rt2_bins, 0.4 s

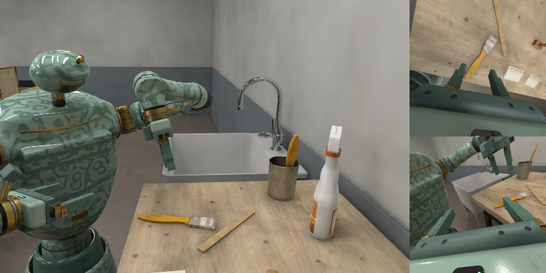R 437 -124 1030, -20 97 -16, 98 21 6, 110. L 510 111 1049, 32 1 -95, 80 -54 27, 52. Camera 1047 -358 1356, -63 72 -31, 75 66 1

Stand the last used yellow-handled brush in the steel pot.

0 128 128 128 128 128 128 0 116 93 96 170 135 86 133
